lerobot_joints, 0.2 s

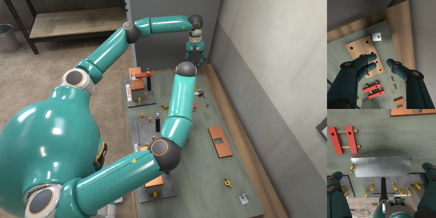R joints 133 19 -77 64 -74 94 -21, 489 135 130, -1 1 -100, 9 -100 -1, 126, tips 0 -92 134, 12 91 135, -12 91 135. L joints 116 79 -85 56 -74 87 -14, 624 464 110, 12 -6 -99, 94 -30 13, 22, tips 0 20 146, 12 -19 147, -12 -19 147. Torso joints 388. Base. Camera 350 -397 854, 8 61 -79, 99 -11 1
{"right_j1.pos": 132.9, "right_j2.pos": 18.6, "right_j3.pos": -77.2, "right_j4.pos": 63.8, "right_j5.pos": -74.1, "right_j6.pos": 93.7, "right_j7.pos": -20.6, "right_grip.pos": 100, "right_thumb_x.pos": 0.0, "right_thumb_y.pos": -92.2, "right_thumb_z.pos": 134.2, "right_index_x.pos": 11.5, "right_index_y.pos": 91.0, "right_index_z.pos": 135.4, "right_middle_x.pos": -11.5, "right_middle_y.pos": 90.9, "right_middle_z.pos": 135.2, "left_j1.pos": 116.0, "left_j2.pos": 78.7, "left_j3.pos": -85.2, "left_j4.pos": 56.4, "left_j5.pos": -74.1, "left_j6.pos": 87.2, "left_j7.pos": -14.3, "left_grip.pos": 17, "left_thumb_x.pos": 0.0, "left_thumb_y.pos": 20.1, "left_thumb_z.pos": 145.5, "left_index_x.pos": 11.5, "left_index_y.pos": -18.8, "left_index_z.pos": 146.8, "left_middle_x.pos": -11.5, "left_middle_y.pos": -19.0, "left_middle_z.pos": 146.8, "t1.pos": 388.1, "forward.pos": 0.0, "left.pos": 0.0, "turn_left.pos": 0.0}

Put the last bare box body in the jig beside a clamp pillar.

{"right_j1.pos": 132.9, "right_j2.pos": 18.9, "right_j3.pos": -77.2, "right_j4.pos": 64.3, "right_j5.pos": -74.0, "right_j6.pos": 93.6, "right_j7.pos": -20.3, "right_grip.pos": 100, "right_thumb_x.pos": 0.0, "right_thumb_y.pos": -92.0, "right_thumb_z.pos": 134.0, "right_index_x.pos": 11.5, "right_index_y.pos": 91.1, "right_index_z.pos": 135.3, "right_middle_x.pos": -11.5, "right_middle_y.pos": 90.9, "right_middle_z.pos": 135.1, "left_j1.pos": 113.8, "left_j2.pos": 74.9, "left_j3.pos": -85.5, "left_j4.pos": 44.7, "left_j5.pos": -73.9, "left_j6.pos": 86.2, "left_j7.pos": -18.3, "left_grip.pos": 18, "left_thumb_x.pos": 0.0, "left_thumb_y.pos": 19.8, "left_thumb_z.pos": 145.8, "left_index_x.pos": 11.5, "left_index_y.pos": -19.1, "left_index_z.pos": 147.1, "left_middle_x.pos": -11.5, "left_middle_y.pos": -19.3, "left_middle_z.pos": 147.1, "t1.pos": 387.9, "forward.pos": 0.0, "left.pos": 0.1, "turn_left.pos": 0.0}
